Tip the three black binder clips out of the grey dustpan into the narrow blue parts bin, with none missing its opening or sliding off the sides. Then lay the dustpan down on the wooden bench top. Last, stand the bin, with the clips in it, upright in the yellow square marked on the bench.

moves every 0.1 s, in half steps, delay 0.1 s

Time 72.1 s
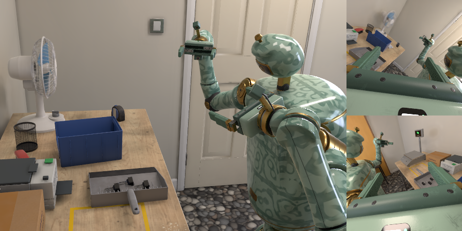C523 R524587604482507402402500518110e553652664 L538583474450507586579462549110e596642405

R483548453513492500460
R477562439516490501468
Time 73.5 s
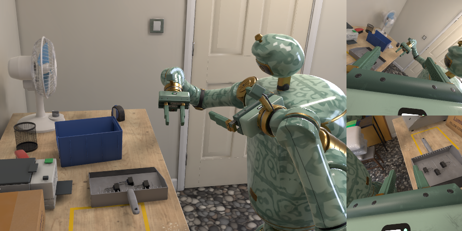C523 R507638555508551415401497490042e537647656 L538583474450507586579462549110e596642405

R475572430520492502500
R474572432520492502500
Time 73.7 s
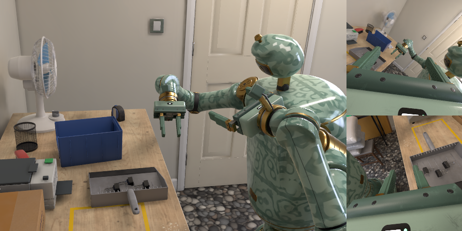C523 R504646547511557419401498485042e530649649 L538583474450507586579462549110e595642405

R474572434520490502500
R473566436520490502500
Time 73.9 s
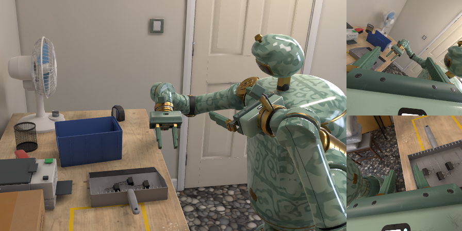C523 R502654540514563424402499481042e524651642 L538583474450507586579462549110e596642405

R480552448516494501500
R488536465510496501500
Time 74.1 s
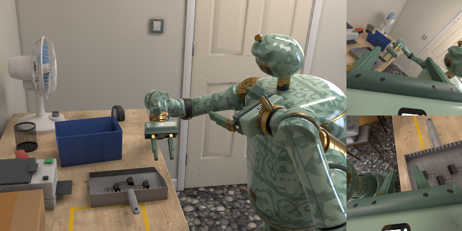C523 R499661533516568429403500477042e519651635 L538583474450507586579462549110e596642405

R494518486506498502500 L502498501
R497504497
